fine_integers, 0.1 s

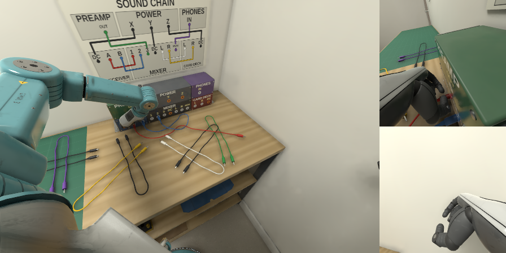R 524 -275 241, 67 47 -58, 71 -63 31, 11, tips 18 29 106, 18 65 107, 6 44 74. L 458 512 38, 38 33 -86, 85 -50 18, 2, tips 16 -34 106, 18 -58 108, 7 -45 63. Base. Head 28 45. Camera 153 38 512, 62 33 -71, 47 -88 0
52414,-27545,24122,-23699,-12991,-13883,1078,1752,2871,10601,1751,6543,10739,626,4354,7425,45842,51151,3790,-25238,-15187,-7850,217,1611,-3423,10582,1840,-5760,10765,653,-4520,6279,0,0,0,4900,7853

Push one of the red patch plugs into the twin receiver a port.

52423,-27550,24111,-23702,-12990,-13879,1135,1751,2852,10609,1746,6550,10735,622,4342,7475,45800,51017,6290,-25226,-15195,-7842,1223,1711,-2723,10682,1740,-6560,10765,653,-4420,6979,-1,-8,-1,4881,7856
